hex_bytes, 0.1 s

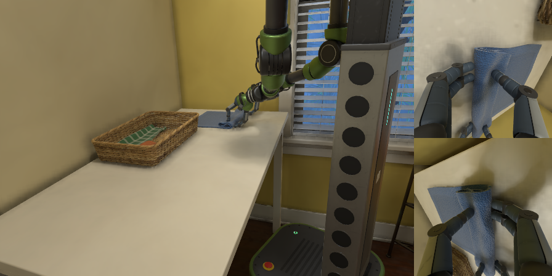R 180 412 1494, -47 85 22, 77 52 -36, 29, tips 0 -24 145, 12 23 146, -12 22 147. L 99 414 1315, -47 86 22, -78 -52 36, 30, tips 0 24 146, 12 -23 146, -12 -23 147. Base. Camera 1220, -2 35 94, 100 7 0

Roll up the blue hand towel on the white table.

7FE80980280F8007FED7D8008128008007EE8008007EB8008027F38017F1801802D558007EE80080080E800800812800800800800
